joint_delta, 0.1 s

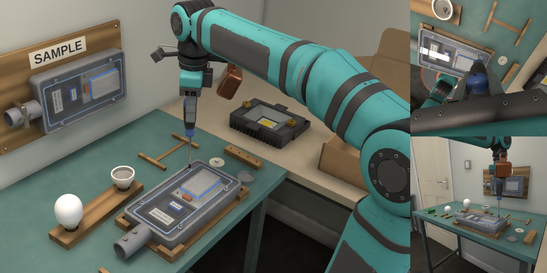R joints -3 -12 106 0 86 127, 534 24 213, 0 0 -100, 83 -56 0, 31. Camera -264 468 751, 71 -43 -55, -49 -87 5

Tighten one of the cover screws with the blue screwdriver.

R504496486504516401491
